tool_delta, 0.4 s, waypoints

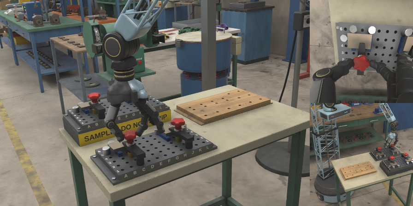R -106 464 989, 0 100 0, 87 0 50, 41, tips 0 -33 175, 30 105 172, 0 31 178, -30 95 176. Camera 570, -2 35 94, 100 6 0

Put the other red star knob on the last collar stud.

R499499501501500588485t500510498i500503497m500482495r500500500
